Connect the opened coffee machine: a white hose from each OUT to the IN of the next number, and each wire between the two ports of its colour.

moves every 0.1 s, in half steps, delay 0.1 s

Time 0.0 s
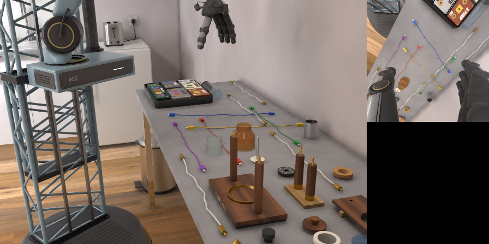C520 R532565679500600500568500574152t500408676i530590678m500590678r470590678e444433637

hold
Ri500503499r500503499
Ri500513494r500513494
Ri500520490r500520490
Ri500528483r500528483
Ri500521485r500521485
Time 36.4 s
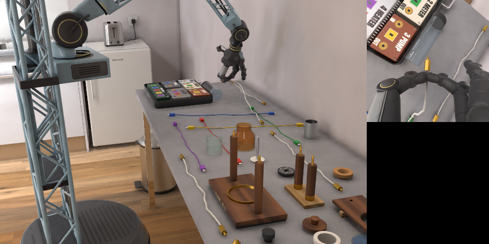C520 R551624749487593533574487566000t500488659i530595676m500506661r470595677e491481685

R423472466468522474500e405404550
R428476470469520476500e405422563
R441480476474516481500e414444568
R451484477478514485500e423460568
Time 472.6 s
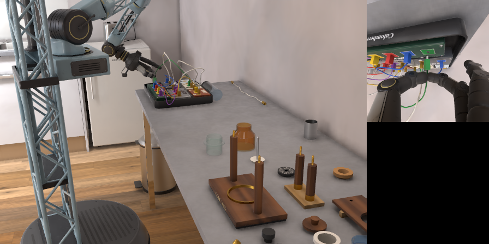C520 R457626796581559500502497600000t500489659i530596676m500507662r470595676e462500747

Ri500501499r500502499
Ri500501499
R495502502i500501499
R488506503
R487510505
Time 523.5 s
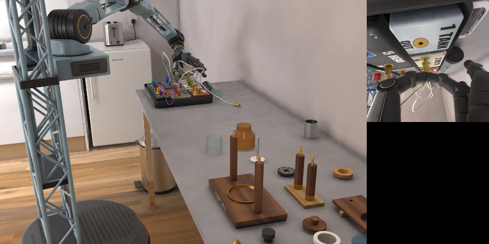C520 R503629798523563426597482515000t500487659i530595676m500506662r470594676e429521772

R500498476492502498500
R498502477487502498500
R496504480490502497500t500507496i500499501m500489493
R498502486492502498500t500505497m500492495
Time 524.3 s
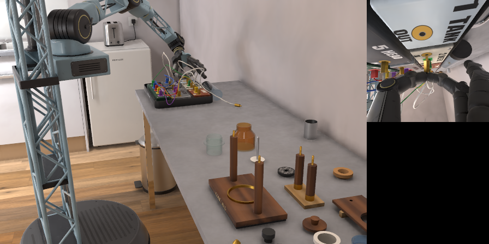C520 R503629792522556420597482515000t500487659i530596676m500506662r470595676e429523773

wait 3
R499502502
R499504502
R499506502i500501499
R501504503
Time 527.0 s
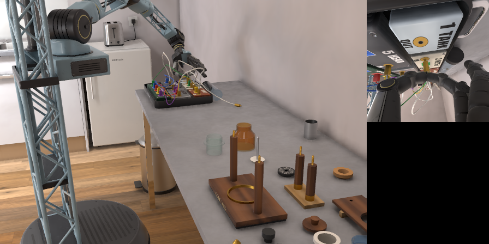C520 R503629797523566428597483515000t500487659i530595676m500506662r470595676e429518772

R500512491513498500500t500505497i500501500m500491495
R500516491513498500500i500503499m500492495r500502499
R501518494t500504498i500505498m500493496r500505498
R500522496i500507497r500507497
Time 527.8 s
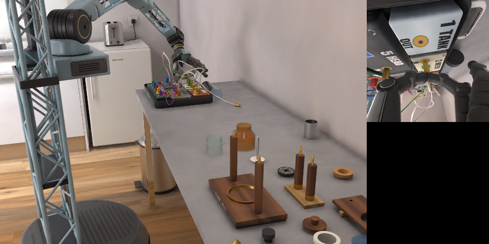C520 R504631796524572435597481515000t500488658i530603672m500508660r470603672e428511770

R502536492i500503498r500503498
R503534490500500500500t500503500i500502499r500502499
R503538490i500501499
R503540488i500502499r500502499
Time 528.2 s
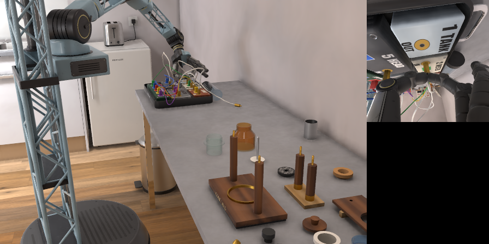C520 R503632797524572435597480515000t500488657i530608670m500508659r470608669e428512771

R504502502
Ri500501499
R503506499
R500508496500500500500
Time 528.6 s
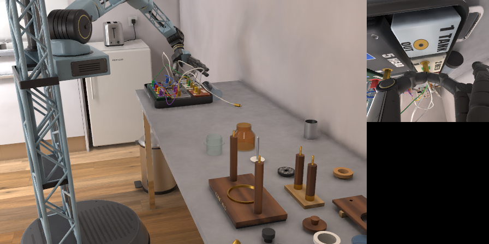C520 R504631797524572435597481515000t500487658i530610668m500507661r470610669e428512770

R501508498
R501508498
hold
R501506498
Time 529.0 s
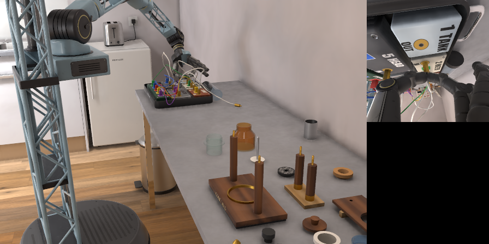C520 R503631797524572435597481515000t500487658i530610668m500507661r470610669e428511770

R501504498
hold
R502504496
hold
Rr500501499
hold
R500500500i500501500
hold
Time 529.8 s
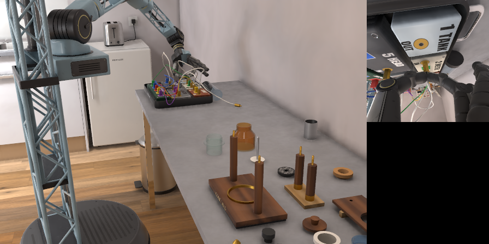C520 R503631797524572435597481515000t500487659i530610668m500506661r470610668e428511770

hold
R501502498
hold
R500500500
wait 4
Rt500502498i500502498m500497497r500502499
Rt500496499i500508494m500505498r500508494
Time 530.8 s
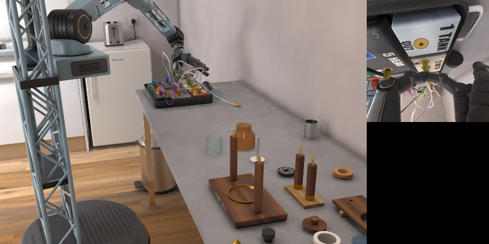C520 R503631797524572435597481515000t500487659i530611668m500506662r470611668e428511770

Rt500491499i500513490m500512498r500512491
Rt500491499i500512491m500514499r500512491
Rt500493500m500510500
hold
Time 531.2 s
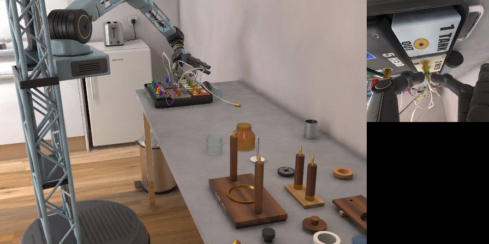C520 R503631797524572435597481515015t500480658i530624658m500518660r470624658e428511770

hold
hold
R498492513
R494482531
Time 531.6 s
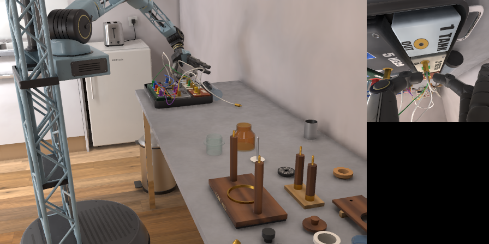C520 R503631797524572435597481515020t500477658i530623658m500520660r470623658e428511770

R494460539504504500500
R500438533510508503500
R508408520520516505500
R515386505528524507500
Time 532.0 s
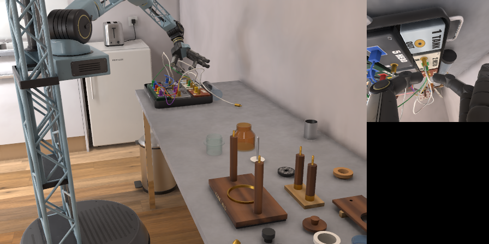C520 R503621805521575438598481510020t500477658i530623658m500521660r470623658e428509770

R523370493535530506500e511380445
R527364486539534503500e491384449
R540376472540544499500e497390441
R560398453542554496500r500502498e521398428
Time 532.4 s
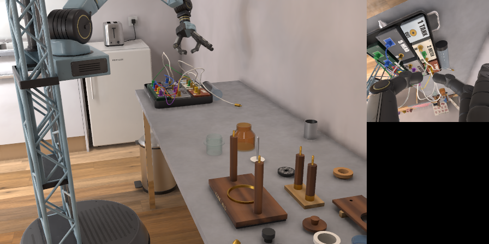C520 R507596804507589455597484484020t500477658i530623658m500521660r470623658e430487760

R580424430539560492500e533410422
R587444420535564488500
R585456419532566484500
R586462417529566481500
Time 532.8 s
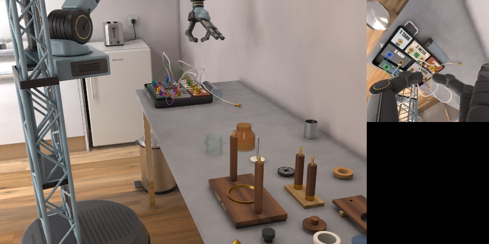C520 R522581791500598479580487441020t500477658i530623658m500521660r470623659e435468745

R585464414525564476500
R582466417522564473500
R576480419518566471500
R570498414512566470500
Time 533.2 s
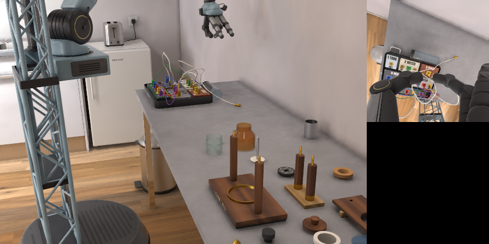C520 R540574774511599495542490410020t500477658i530623658m500521660r470623659e436458735

R563520410506568469500
R557542408502568472500
R554556406498568472500
R553562403493570472500
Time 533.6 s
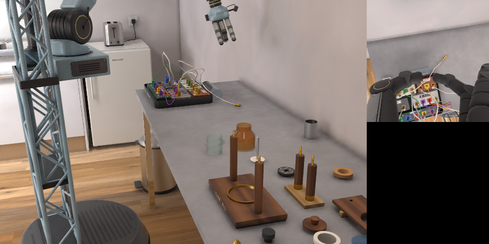C520 R553579755527596490492492401020t500477658i530623658m500521660r470623659e434458736

R545570411492566476500
R535582417490560480500
R525598425490552484500
R508614437490542489500
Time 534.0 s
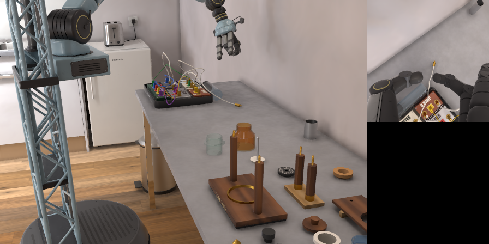C520 R562594736532590471448492415020t500477658i530623658m500521660r470623659e436475750

R494626448491534491500
R485630457494526495500
R483614470496518498500
R486584478498512499500r500503497
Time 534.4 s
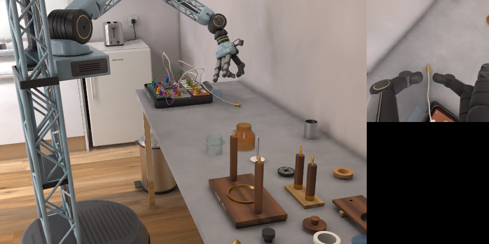C520 R560619725529587459429491430020t500477658i530623658m500521660r470623659e440498760

R492552485498508499500
R495530493
R497516496500502500500
hold
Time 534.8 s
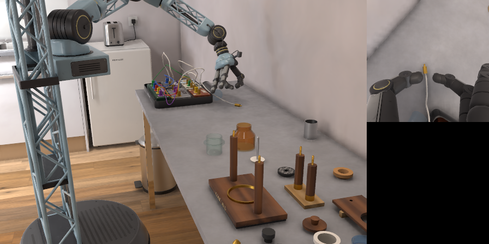C520 R559630723527586457426490434020t500477658i530623658m500521660r470622659e442507763

hold
hold
R497522501
R494544504500502500500
R494556504
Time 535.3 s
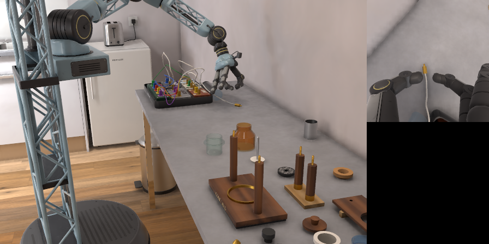C520 R558631723527586457425491434020t500477658i530623658m500521660r470622659e443508763

R494548504500502500500
R495534502
R497520501
R498510499
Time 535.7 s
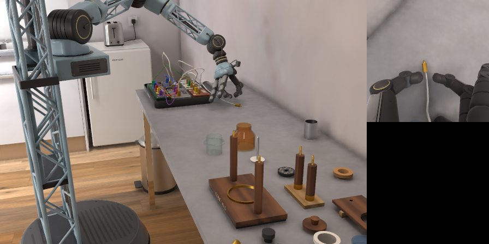C520 R557641723526586456424490435020t500477658i530623658m500521660r470622659e444516765

hold
R500500500
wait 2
R500504500
R500506500
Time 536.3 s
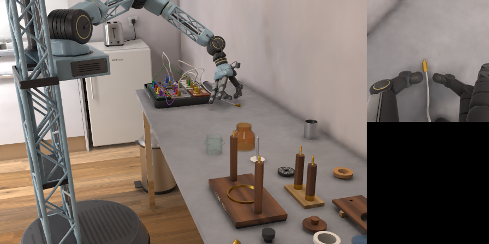C520 R557642723526586457424490435020t500477658i530623658m500521660r470622659e444516765

R500510500
R500510500
R501510498
R501508498
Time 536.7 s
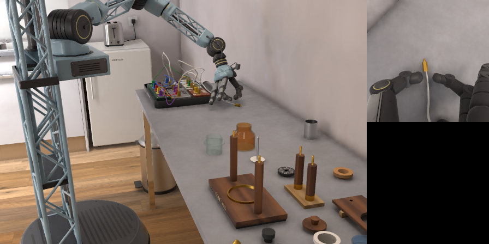C520 R557644723526586457424490435020t500477658i530623658m500521660r470622659e444518765

R500508500
R500508500
R500510500
R500510500
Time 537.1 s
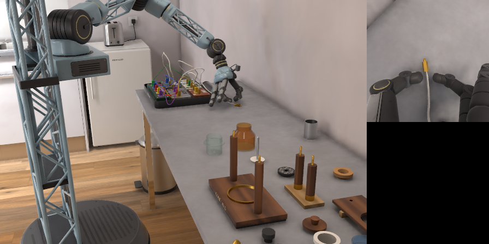C520 R557646723526586457424490435020t500477658i530623658m500521660r470622659e445519765

R500508500
R500508500
R500508500
R500508500
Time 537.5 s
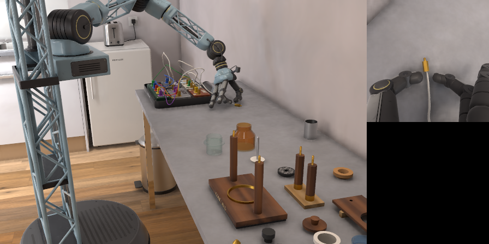C520 R557648723526586457424490435020t500477658i530623658m500521660r470622659e445520765

R500508500
R500508500
R500506500
R500504500
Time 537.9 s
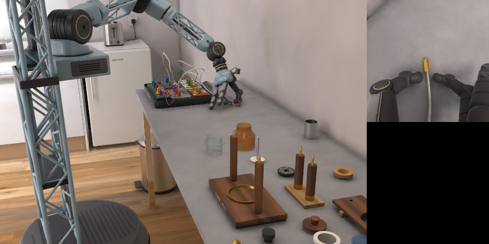C520 R557650723526586457424490435020t500477658i530623658m500521660r470622659e446522765

R501506498
R500508500
R500500500r500502498
Rr500502498
Rr500503497
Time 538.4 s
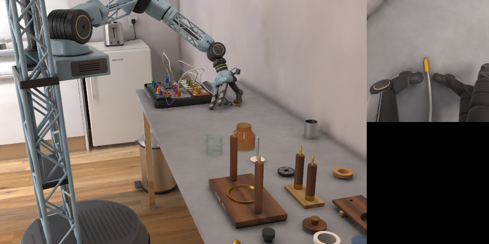C520 R557650724526586457424491435020t500478657i530623658m500521660r470622659e446522765

Rr500503498
Rt500499501r500504496
Rr500502498
Rt500501501m500498500
Rt500505500m500495500
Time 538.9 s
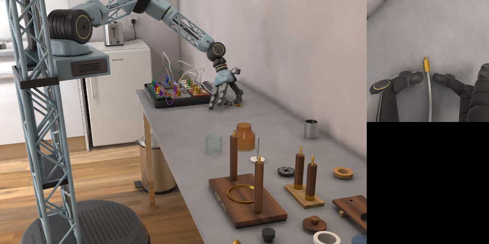C520 R557650724526586457424490435020t500477658i530623658m500521660r470625657e446522765

R499502497
R499502497m500495500
Rt500503500m500495500
Rt500503500m500495500
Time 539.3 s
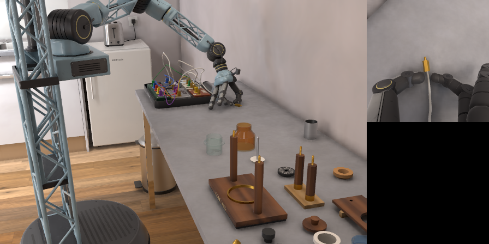C520 R557650723526586457424490435011t500481658i530623658m500516660r470625657e446522765

Rt500503500m500495500
Rt500504500m500495500
Rt500504500m500495500
Rt500504500m500495500
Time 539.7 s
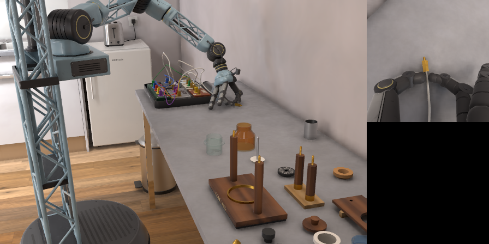C520 R557650723526586457424490435002t500484658i530623658m500510660r470625657e446522765

Rt500505500m500495500
Rt500500499m500499499
Rt500504498i500500499m500494496r500498502
Rt500507496i500496503m500489493r500493506
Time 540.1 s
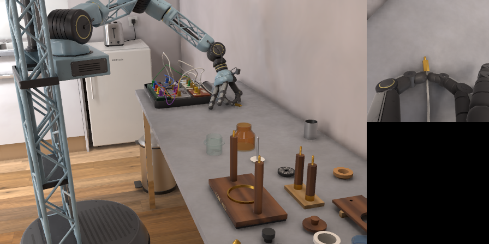C520 R557650724526586457424491435000t500486659i530623658m500509662r470625657e446522765

Rt500509495i500493506m500486492r500493506
Ri500493505r500492506
Ri500494504r500492506
Ri500495504r500492506
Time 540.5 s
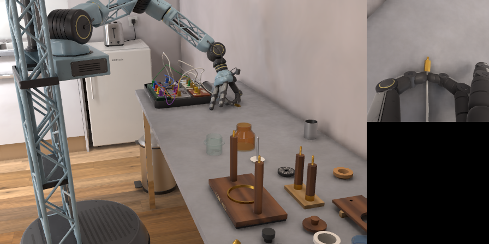C520 R557650723526586457424490435000t500486658i530614666m500508660r470620661e446522765

Ri500492505r500492506
hold
R502500501r500492506
R502494501i500495502
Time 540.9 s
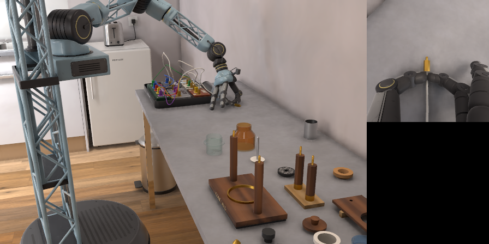C520 R557650723525586456424489435000t500486658i530606671m500508660r470618663e446522765

R502488501i500495502
R502478501i500495502r500492505
R500468500i500494503r500492505
R500458500t500506497i500494503m500491495r500492505
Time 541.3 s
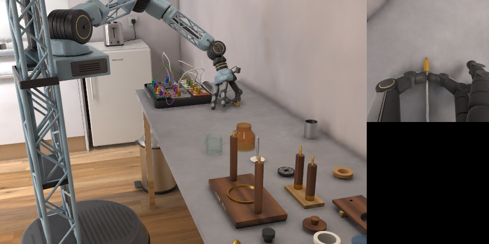C520 R557648723526586456424490435000t500486658i530600674m500508660r470611668e445520765

R500456500t500504498i500496502m500493497r500492505
R501462498i500499500r500493504
R499474497i500502499
R500486500
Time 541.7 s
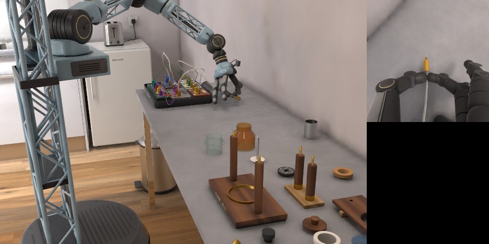C520 R557639723526586457424490435000t500486659i530595676m500508661r470601674e443514764

hold
Rr500499500
hold
Ri500501499r500499500
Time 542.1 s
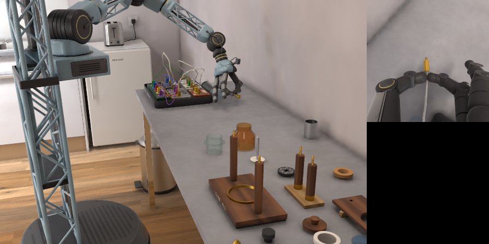C520 R557638723526586457424490435000t500486659i530597675m500508661r470599675e443513764

hold
hold
R501482507500498500500
R503464517502494501500
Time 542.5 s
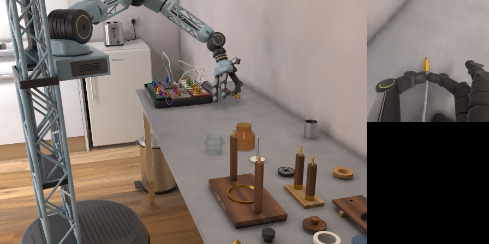C520 R557638723526586457424490435000t500486659i530597675m500508661r470598675e443513764

R504442529503490504500
R505428536505488504500
R507410545506486505500
R505398554508484506500
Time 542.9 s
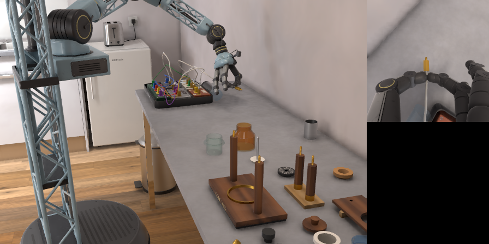C520 R558627729527587460429490430000t500486659i530597675m500508661r470598675e441505763

R504392562509478509500t500505497m500492496r500499500
R500396569509472513500i500499501
R493408581510464516500m500491495r500498501
R487418591511458519500t500506496i500498501m500490494
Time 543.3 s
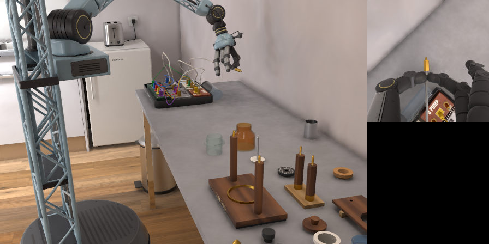C520 R559606742527591470441491420000t500486659i530598675m500508661r470597675e438487757

R482426598510454520500t500507496i500498501m500489494r500498501
R481428600509452522500t500508495m500488493
R479434601507450523500m500487492
R475438603506446525500
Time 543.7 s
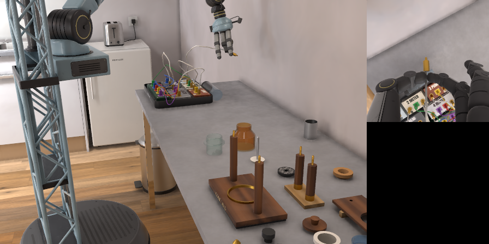C520 R555590762522596484471490405000t500486659i530596676m500507661r470595676e439474748

R464452603502442528500i500499500
R453466599499436530500
R444482595494434531500
R438492592491434529500
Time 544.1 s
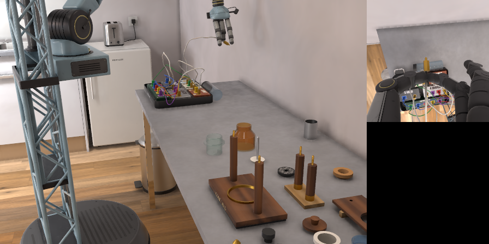C520 R548580783508599491513490401000t500486659i530594676m500507661r470595676e443472743

R437498590490434526500
R434502586486434524500
R432516578482434524500
R425536568478436523500
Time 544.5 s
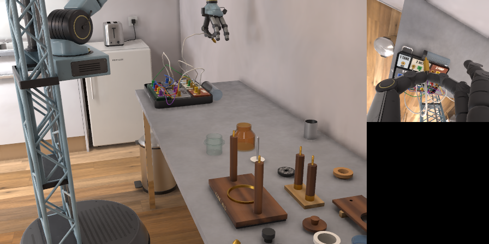C520 R535578801496599483559489420000t500486659i530594676m500507661r470595676e447481747

R418562556475436519500
R413576547474436517500
R414580541472440513500m500488493
R420582533471446510500m500487492
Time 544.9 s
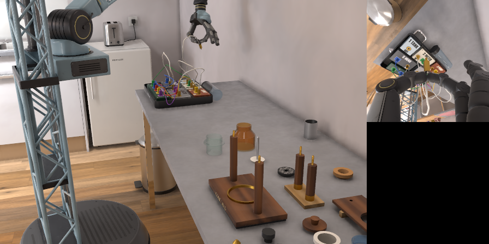C520 R519588813494593464590489457000t500486659i530594676m500507661r470595676e444496758

R431588516468452507500
R442596497468460502500
R455594483471470500500
R466582477474478499500t500506496m500490494r500499501
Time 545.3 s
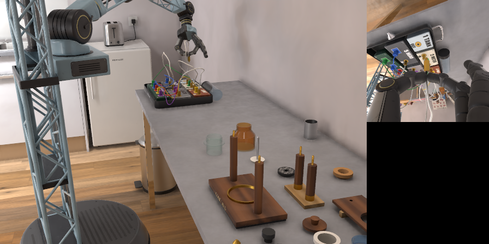C520 R505606817505583444599489493000t500486659i530594676m500507661r470595676e434511768

R479562479479486499500m500492495
R484548483486490498500t500504497m500493496
R490530489492494498500i500502500r500501499
R492516494496496500500t500505497r500502499
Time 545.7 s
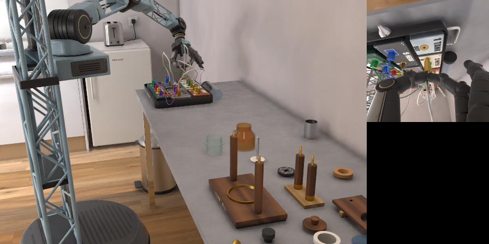C520 R500620812514573433599488507000t500486659i530594676m500508661r470594677e429522773

R499506497498498499500t500505497i500502499
Rr500502499
hold
hold
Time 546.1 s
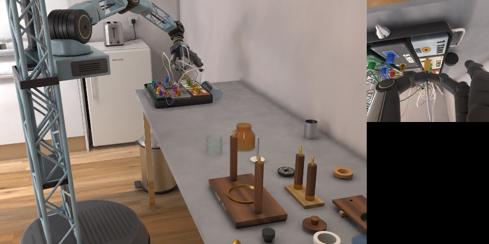C520 R499622812515572432599488509000t500486659i530596675m500507661r470596676e427523773

R500500500i500501500
Rr500501500
hold
hold
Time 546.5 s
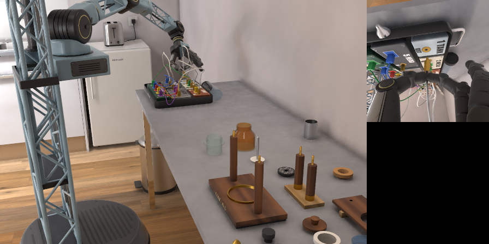C520 R499622812515572432599488509000t500486659i530598675m500507661r470597675e427523773

hold
R497514505
R496528509
R497530505
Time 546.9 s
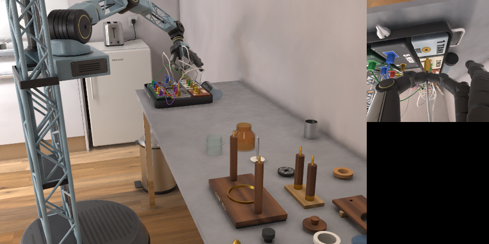C520 R499623812515572432599488509000t500486659i530598675m500507661r470598675e427524773

R500518500
R502510492
R501508489
R502506492
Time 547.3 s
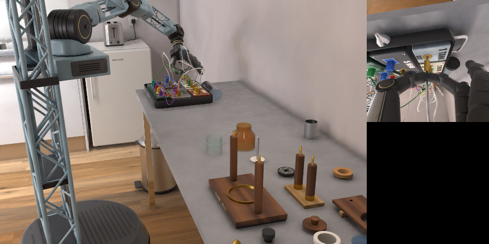C520 R498628812515572432599488509000t500486659i530598675m500507661r470598675e428528774

hold
R500504500
hold
R502502501501500498500
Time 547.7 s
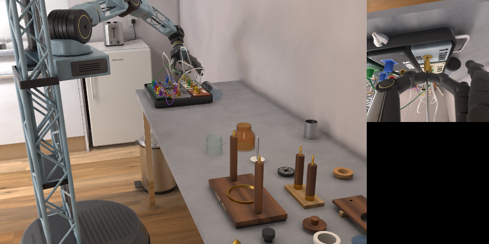C520 R499629811515572432599488509000t500486659i530598675m500507661r470598675e428527774

R503500504502500496500
R504500506504500495500
R503500508505498494500e482492505
R504500506
